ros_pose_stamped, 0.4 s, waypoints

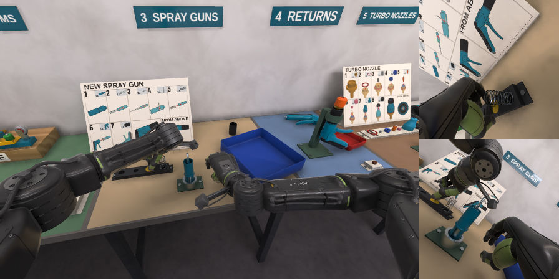R 537 -115 839, 56 7 -83, 82 11 56, 18, tips 15 30 124, 23 63 125, 7 63 125, -10 40 66, -22 39 60. L 636 106 807, -10 44 -89, -97 -24 -1, 0, tips 18 -39 106, 19 -52 108, 7 -44 67, -10 -41 59, -22 -41 54. Base. Head -11 35. Camera 109 -19 1284, 80 -16 -58, -20 -98 0
right_pose: {position: {x: 0.5366, y: -0.1147, z: 0.8385}, orientation: {x: 0.629, y: 0.720, z: 0.217, w: 0.196}}
right_gripper: {position: 0.0184}
right_thumb: {thumb_x: 0.0151, thumb_y: 0.0301, thumb_z: 0.1244}
right_index: {index_x: 0.0235, index_y: 0.0635, index_z: 0.1254}
right_middle: {middle_x: 0.0066, middle_y: 0.0635, middle_z: 0.1255}
right_ring: {ring_x: -0.0095, ring_y: 0.0403, ring_z: 0.0658}
right_little: {little_x: -0.0216, little_y: 0.0393, little_z: 0.0596}
left_pose: {position: {x: 0.6356, y: 0.1063, z: 0.8069}, orientation: {x: -0.766, y: 0.600, z: 0.180, w: 0.145}}
left_gripper: {position: 0.0000}
left_thumb: {thumb_x: 0.0175, thumb_y: -0.0388, thumb_z: 0.1062}
left_index: {index_x: 0.0195, index_y: -0.0523, index_z: 0.1082}
left_middle: {middle_x: 0.0066, middle_y: -0.0437, middle_z: 0.0667}
left_ring: {ring_x: -0.0104, ring_y: -0.0415, ring_z: 0.0593}
left_little: {little_x: -0.0219, little_y: -0.0410, little_z: 0.0536}
base: {forward: 0.0000, left: 0.0000, turn_left: 0.000}
head: {pan: -0.199, tilt: 0.620}

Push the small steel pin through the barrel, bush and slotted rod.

right_pose: {position: {x: 0.5368, y: -0.1147, z: 0.8384}, orientation: {x: 0.629, y: 0.720, z: 0.217, w: 0.196}}
right_thumb: {thumb_x: 0.0151, thumb_y: 0.0301, thumb_z: 0.1238}
right_index: {index_x: 0.0236, index_y: 0.0635, index_z: 0.1250}
right_middle: {middle_x: 0.0066, middle_y: 0.0640, middle_z: 0.1250}
right_ring: {ring_x: -0.0095, ring_y: 0.0404, ring_z: 0.0659}
right_little: {little_x: -0.0215, little_y: 0.0394, little_z: 0.0596}
left_pose: {position: {x: 0.6367, y: 0.1068, z: 0.8129}, orientation: {x: -0.766, y: 0.600, z: 0.179, w: 0.145}}
left_thumb: {thumb_x: 0.0183, thumb_y: -0.0420, thumb_z: 0.1045}
left_index: {index_x: 0.0200, index_y: -0.0488, index_z: 0.1063}
left_middle: {middle_x: 0.0065, middle_y: -0.0437, middle_z: 0.0672}
left_ring: {ring_x: -0.0106, ring_y: -0.0417, ring_z: 0.0592}
left_little: {little_x: -0.0212, little_y: -0.0402, little_z: 0.0541}
base: {forward: 0.0000, left: -0.0001, turn_left: 0.000}
